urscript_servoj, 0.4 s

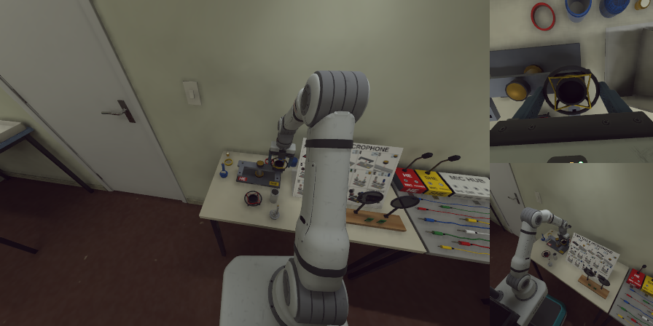R joints 2 33 104 1 44 8, 589 -20 126, 0 1 -100, -19 -98 -1, 86. Torso joints 486. Base. Camera 4 150 739, 69 0 -72, 1 -100 0
servoj([0.0410, 0.5714, 1.8130, 0.0099, 0.7608, 0.1410])
rq_move(55)
set_torso([0.486])
set_base([0.000, 0.000, 0.0000])

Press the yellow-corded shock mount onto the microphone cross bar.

servoj([0.0422, 0.6092, 1.8144, 0.0133, 0.7240, 0.1365])
rq_move(76)
set_base([0.000, 0.000, -0.0002])
